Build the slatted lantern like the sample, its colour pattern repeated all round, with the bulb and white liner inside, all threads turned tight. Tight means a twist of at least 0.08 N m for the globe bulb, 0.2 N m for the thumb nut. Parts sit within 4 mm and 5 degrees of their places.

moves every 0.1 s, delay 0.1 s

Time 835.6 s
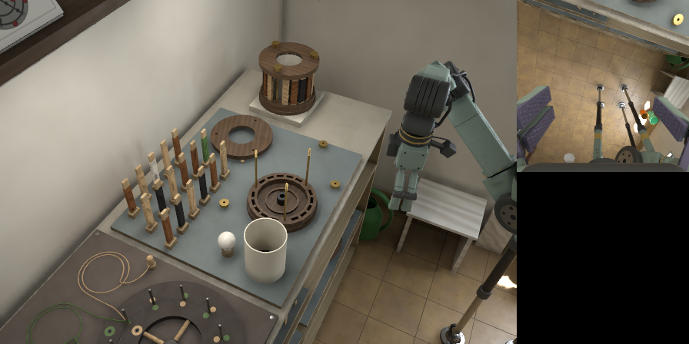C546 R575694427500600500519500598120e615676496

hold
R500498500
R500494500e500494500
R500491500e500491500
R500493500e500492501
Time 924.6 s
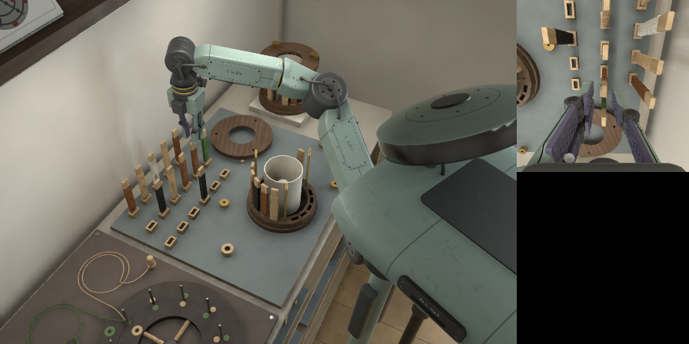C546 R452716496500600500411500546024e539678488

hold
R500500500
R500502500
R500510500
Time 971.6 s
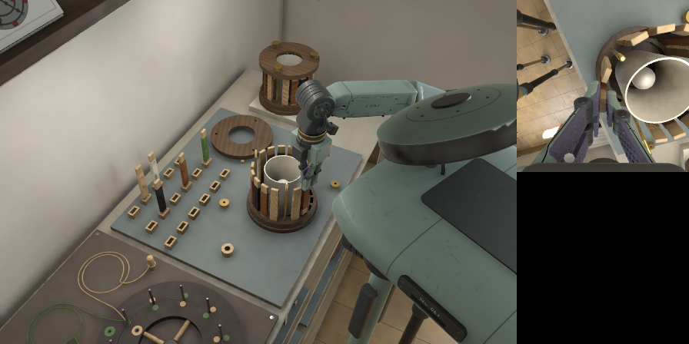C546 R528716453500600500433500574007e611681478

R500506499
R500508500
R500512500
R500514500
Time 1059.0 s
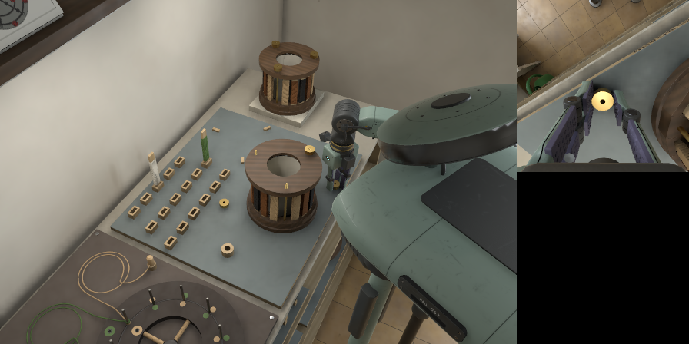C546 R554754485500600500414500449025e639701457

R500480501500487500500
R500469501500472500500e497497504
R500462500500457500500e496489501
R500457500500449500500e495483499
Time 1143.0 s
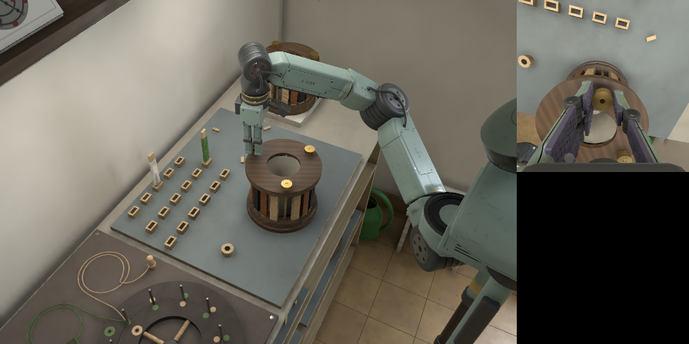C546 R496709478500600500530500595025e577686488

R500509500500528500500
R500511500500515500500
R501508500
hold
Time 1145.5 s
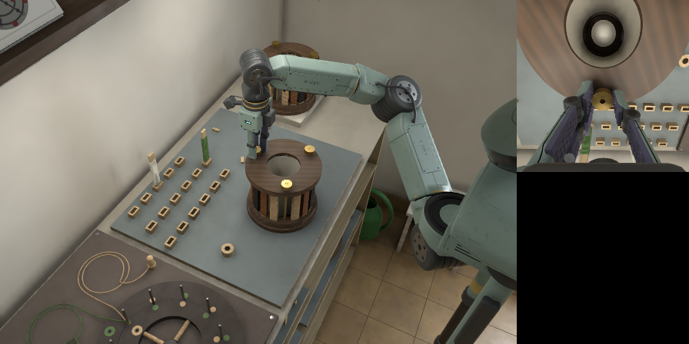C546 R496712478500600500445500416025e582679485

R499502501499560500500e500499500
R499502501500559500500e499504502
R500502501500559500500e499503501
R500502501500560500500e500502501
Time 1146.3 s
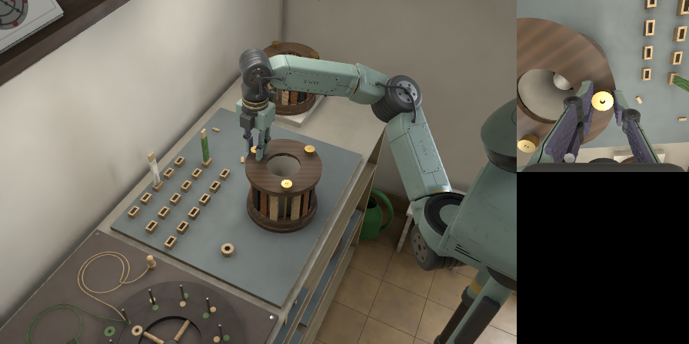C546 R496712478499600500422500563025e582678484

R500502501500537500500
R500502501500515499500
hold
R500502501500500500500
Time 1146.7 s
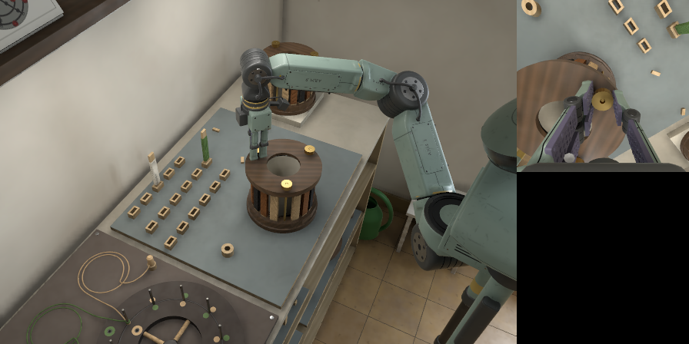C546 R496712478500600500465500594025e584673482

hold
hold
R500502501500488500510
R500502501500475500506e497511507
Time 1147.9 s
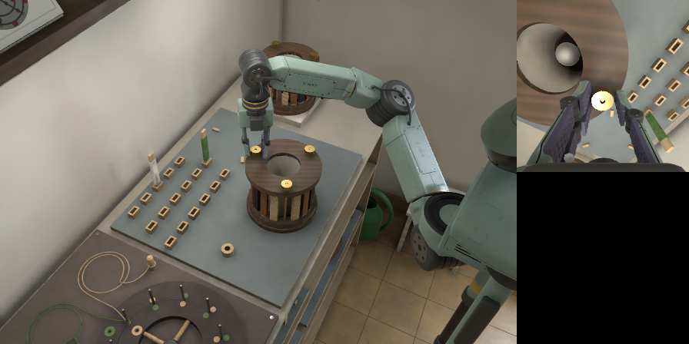C546 R496713478500600500402500480031e580685488

R500500500500439500500e498505502
R500500500500438500500
R500500500500438500500e502497499
R500501500500438500500
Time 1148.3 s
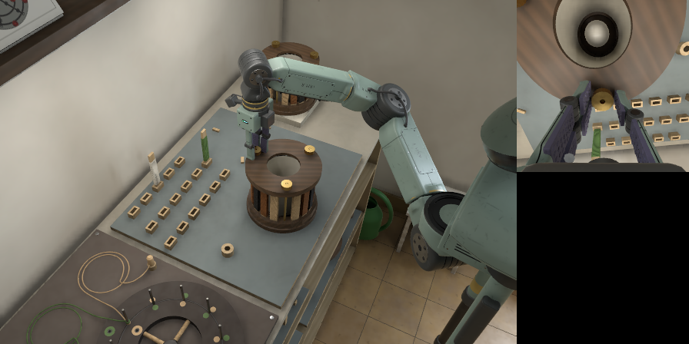C546 R496712478500600500452500412031e578688489

R501500500500438501500e503498500
R501500500500438501500e501501501
R500500501500439500500e501498499
R500500500500438500500e500498499
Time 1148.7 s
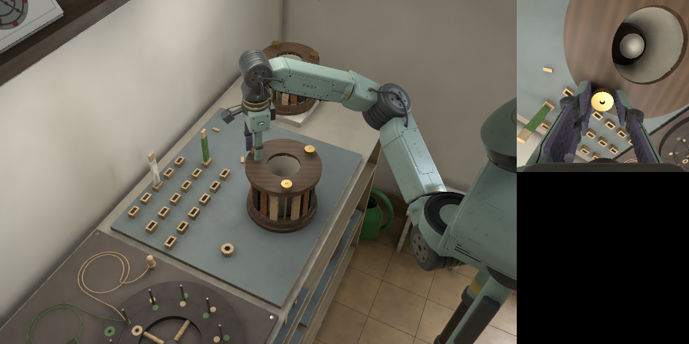C546 R496713478499600500537500407031e579688489

R500500500500438500500
R501500500500438500500e501499500
R500501500500438500500
R500500501501439501500e502496499
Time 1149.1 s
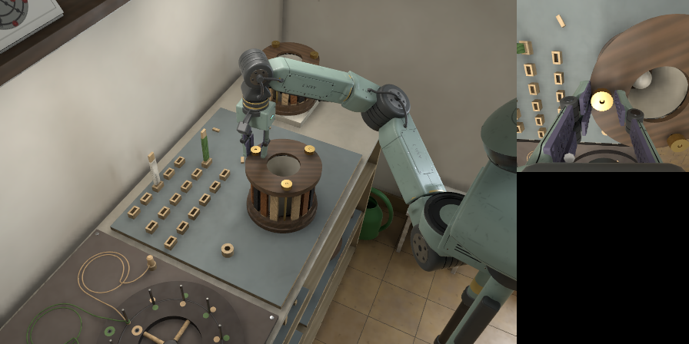C546 R496713478500600499595500469031e578688489

R500500500500439501500
R500499501500437500500e499501500
R499500500500438500500e499498499
R499500500501439500500
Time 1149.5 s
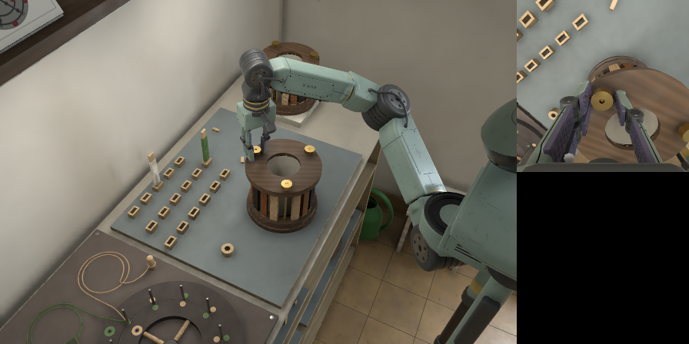C546 R496713478500600499584501554031e578689489

R500500500501438500500
R500501501500442500500
R500500500500461500500
R500500500500485500500
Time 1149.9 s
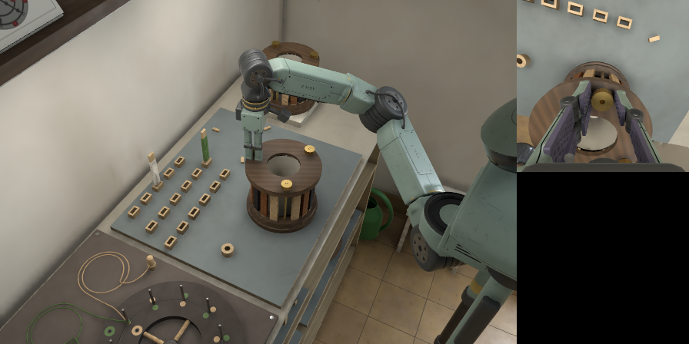C546 R496713478500600500515500599031e577691490

hold
hold
R500500500500511500490
R500500500500524500500
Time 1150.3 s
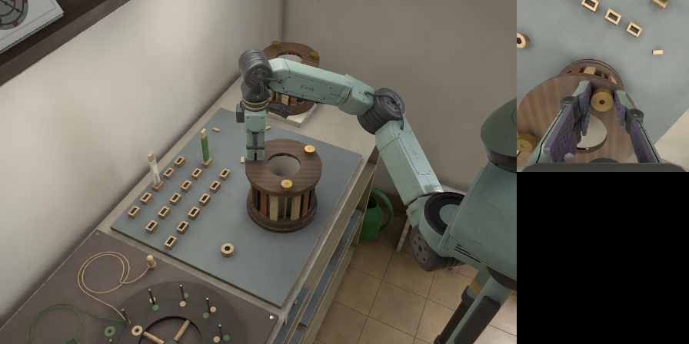C546 R496713478500600500502500600031e576692490

R500500500500541500500
R500500500500554500500
R501500500500561500500e508483495
R501500500500562500500
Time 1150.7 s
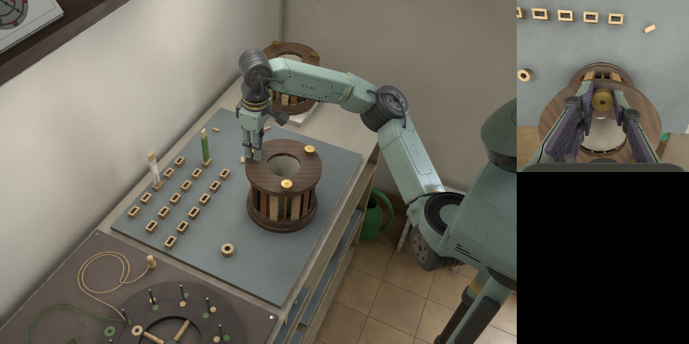C546 R496713478500600500551500586025e578689489

R501500500500563500500
R500500500500562500500
R500500500500561500500
R500500500499562500500e504489495
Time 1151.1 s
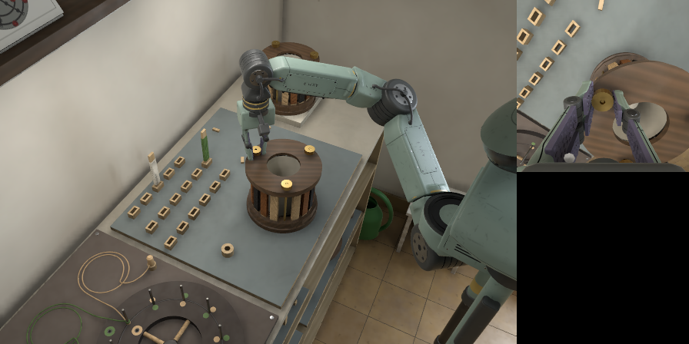C546 R496713478500600500599500516025e581682487

R500500500499562500500e502493497
R500500500500562500500e500498499
R500500500500562500500e500499500
R500500500500561500500e499500500
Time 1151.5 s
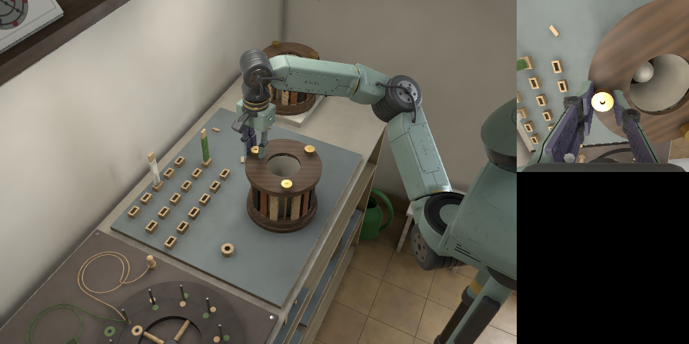C546 R496713478499600500575500434025e582679485

R500500500500562500500e500498499
R500500500500561499500e498503501
R499500500500562500500
R499500500499563500500e499501500
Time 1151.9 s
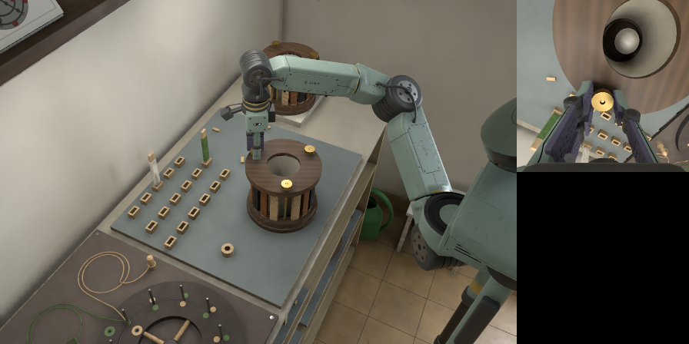C546 R496713478500600500499500400025e582679485

R499500500500562500500e500499499
R499500500500562500500e499503501
R500500501500562500500e500499500
R500500501500562500500e499502501
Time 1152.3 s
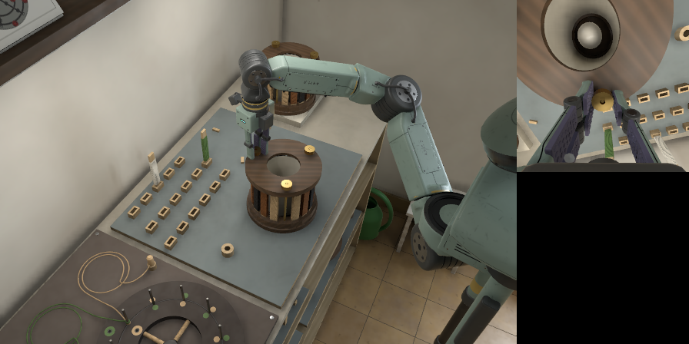C546 R496713478500600500422500437025e582679485

R500500501500563500500e501498499
R500500501500563500500e500501501
R500500501500563500500e501498499
R500500501500563500500e500501500
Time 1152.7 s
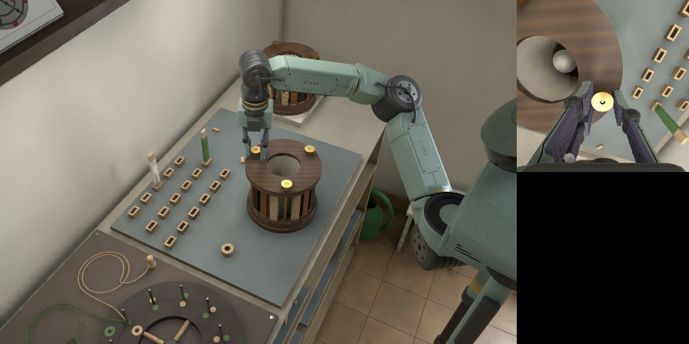C546 R496713478500600500402500519025e582679485

R500500501500563500500
R500500501500559500500
R500500501500538500500e503491496
R500500501500516500500
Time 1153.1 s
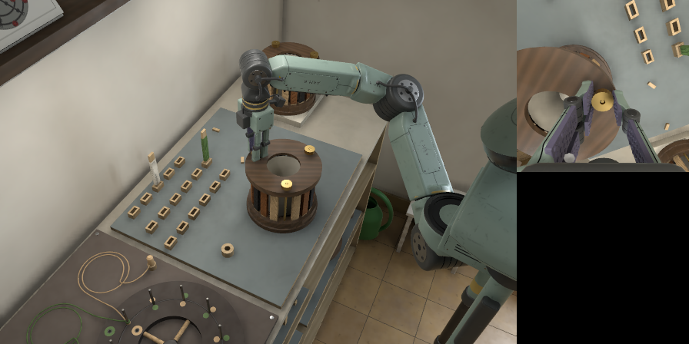C546 R496713478500600500451500587025e583676484

hold
hold
R500500501500488500510
R500500501500475500507
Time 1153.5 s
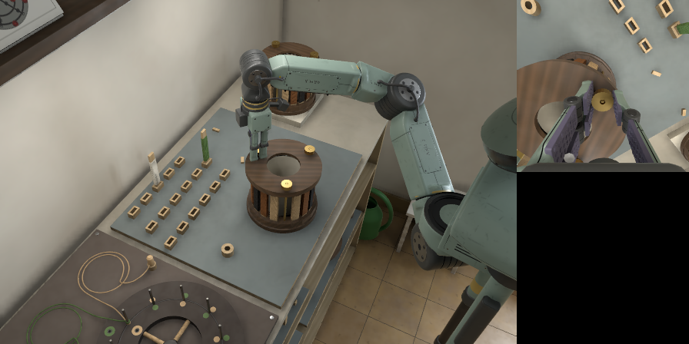C546 R496713478500600500464500593025e583676484

R500500500500458500500
R499500499500446500500
R500500499500439500500
R500500500500438500500
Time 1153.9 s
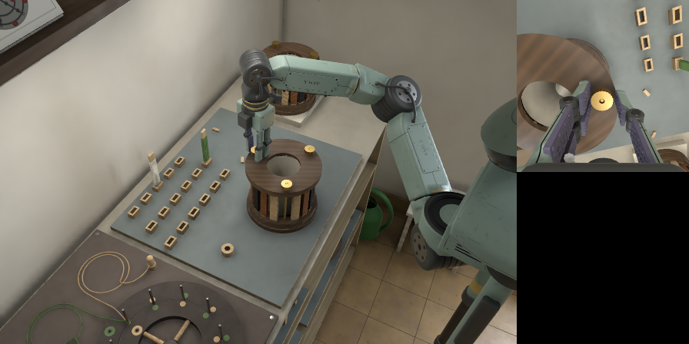C546 R496713478500600500422500562032e582680486

R500500499500438500500
R500500499500438500500
R500501500501437500500
R500501500500439501500e498505502
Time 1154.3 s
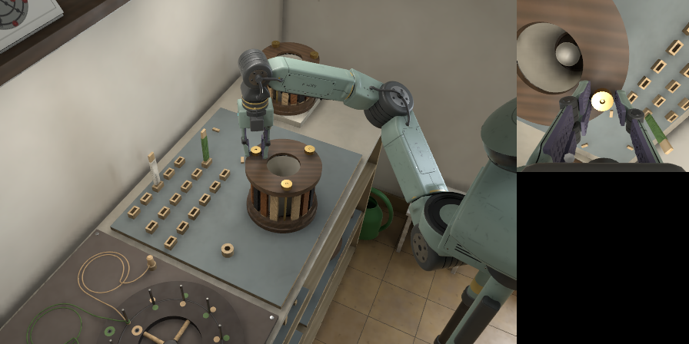C546 R496713478500600499402500479032e579686488

R500500499500437500500
R500499500500437500500e501498499
R500500500500437500500
R501500500500439500500e502498500
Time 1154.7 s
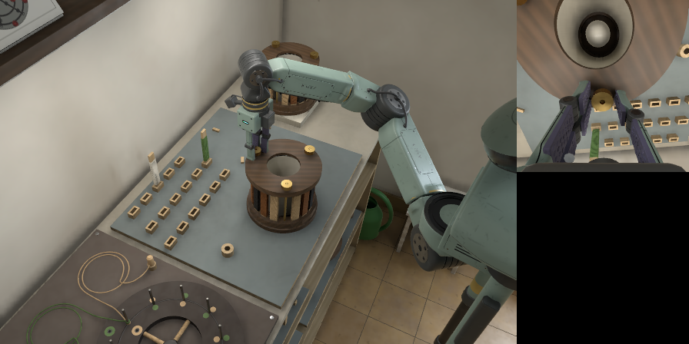C546 R496713478500600500454500411032e578688489

R500501500500438500500e502499500
R500500500500438501500e501500500
R500500500500438500500e501500500
R501500500500439500500
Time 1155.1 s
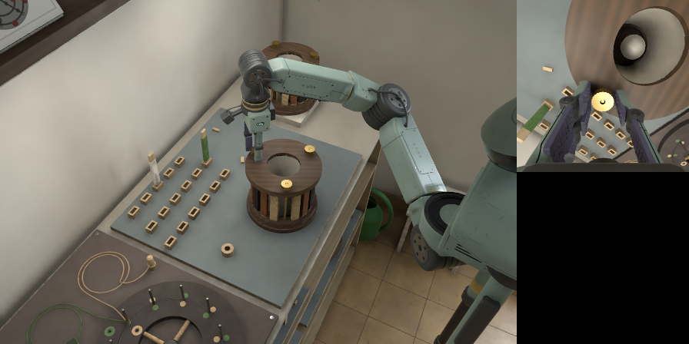C546 R496713478500600500539500408032e578688489

R501500500500437500500e502497499
R500500501500438500500
R500499501500438500500e502495498
R500500500500438500500
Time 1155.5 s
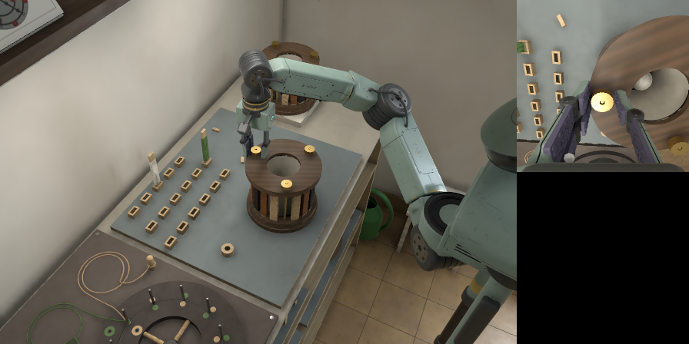C546 R496713478500600500596500471032e579688489

R500500500500438501500e501499500
R500500500500438500500e501499500
R500500501500438500500
R500500500500437500500e500500500
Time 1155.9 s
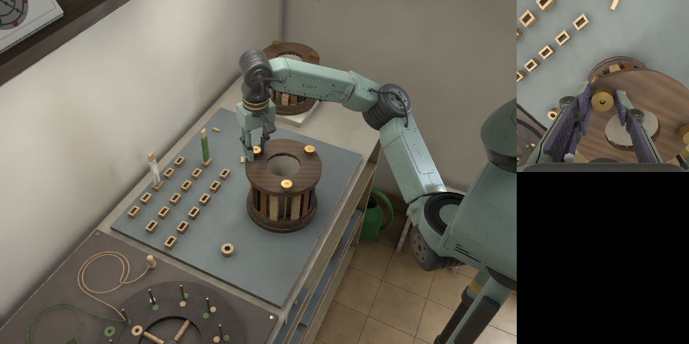C546 R496713478500600500584500554032e579688489

R499501501500438500500e500499499
R499499500501443500500
R500500500500463500500
R500501500500485500500
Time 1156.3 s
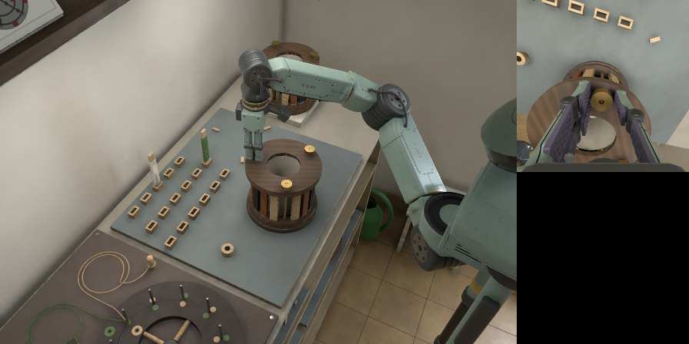C546 R496713478500600500513500599032e578689489

R500500500
hold
R500500500500502500489
R500500500500511500500
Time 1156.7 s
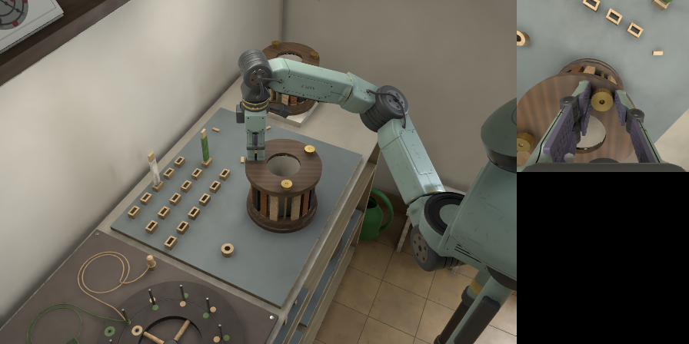C546 R496713478500600500500500600032e577690489

R500500500500524500500
R500500500500540500500
R500500500500553500500
R500500500500561500500
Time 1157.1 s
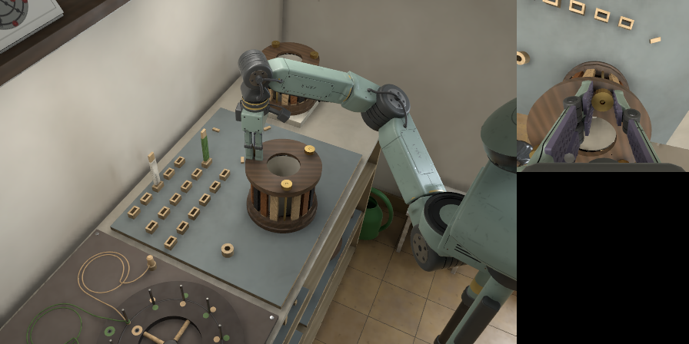C546 R496713478500600500530500595025e578688489

R501500500500563500500
R501500500500563500500
R500500500500562500500
R500500500500563500500e504490496
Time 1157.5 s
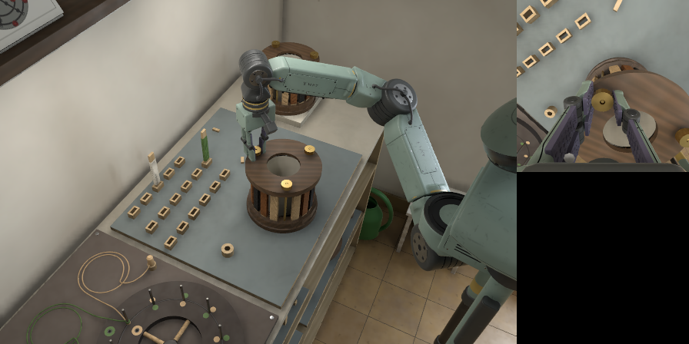C546 R496713478500600500592500540025e581682487

R500500500500562500500
R500500500500563500500e500499500
R500500500500563500500
R500500500500561500500e499502501
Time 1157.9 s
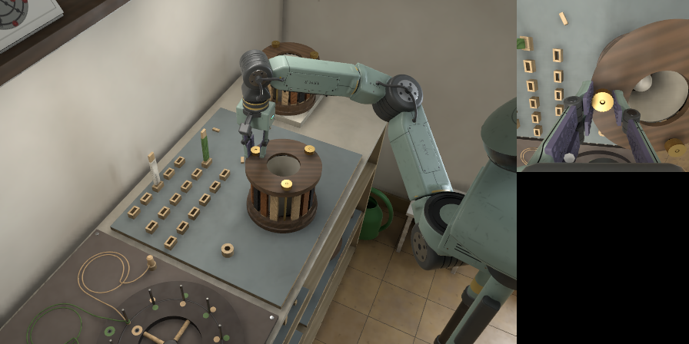C546 R496713478500600500589500454025e583679485

R500500500500562500500e499502500
R500500500500562500500e498504501
R500500500500561500500e499499499
R499500500499562500500e499500500
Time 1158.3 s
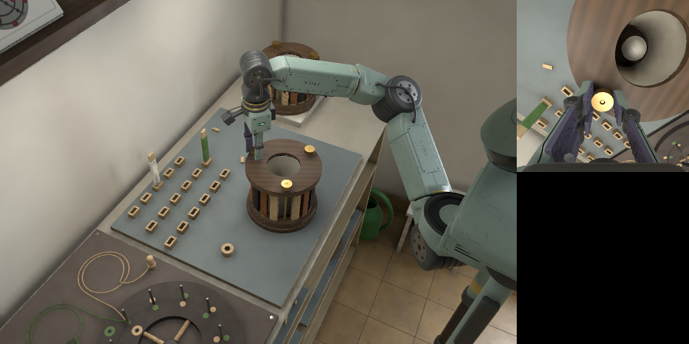C546 R496713478500600500522500403025e582679485

R499500500499563500500e500498499
R499500500500563500500e499500500
R500500500500563500500e499502502
R500500501500561500500e499501501
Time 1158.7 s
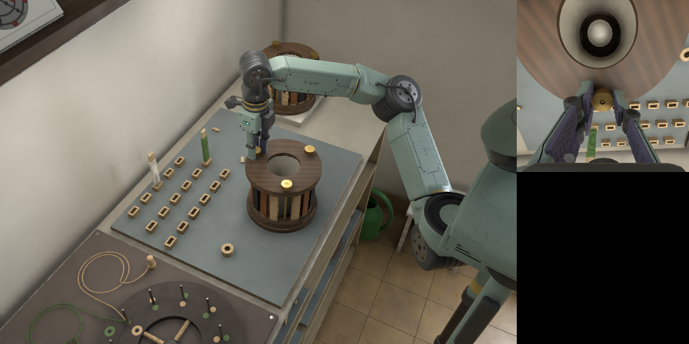C546 R496713478500600500439500421025e582679485

R500500501500561500500e499501500
R500500501500562500500e500499499
R500500501500562500500e500500500
R500500501500562500500e500498499
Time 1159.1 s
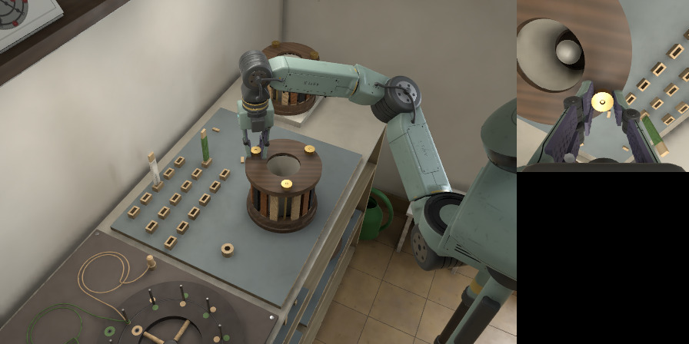C546 R496713478500600500400500495025e582679485

R500500501500561500500
R500500501500563500500e501496498
R500500501500559500500
R500500501500537500500
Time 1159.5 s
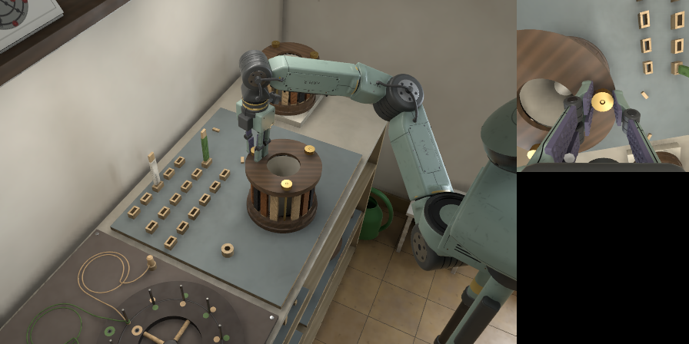C546 R496713478500600500433500574025e583677484

R500500501500516500500
hold
hold
R500500500500488500510
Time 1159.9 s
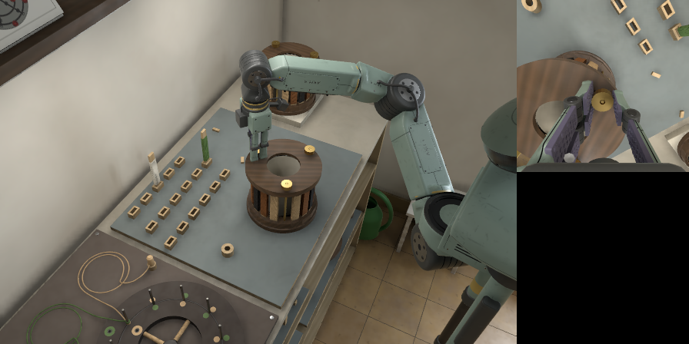C546 R496713478500600500461500592025e583676484

R500500500500475500507e497510506
R500500500500459500500
R499500500500446500500
R499500500500439500500
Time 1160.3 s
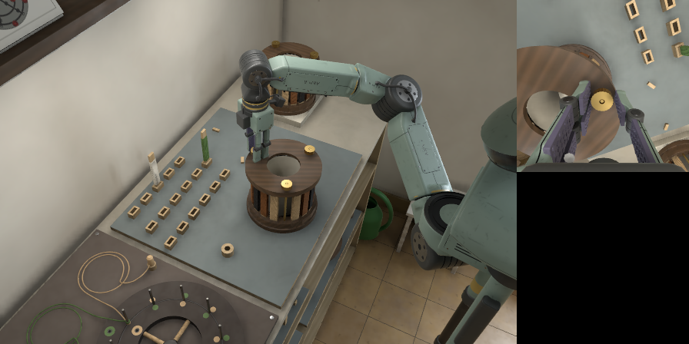C546 R496713478500600500435500576032e582679485

R500500500500439500500
R500500499500439500500
R500500499500437500500
R500500499500438500500e496508502
